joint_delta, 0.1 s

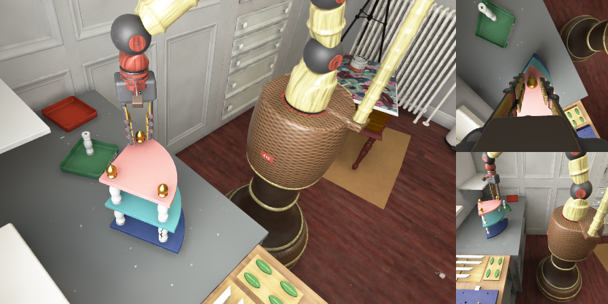R joints 17 20 23 82 0 54 103, 630 -182 1034, 0 1 -100, -87 50 1, 34. Torso joints 247. Base. Camera 994 368 1628, -59 -41 -70, -67 73 14

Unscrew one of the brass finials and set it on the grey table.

R500498501502502499779500
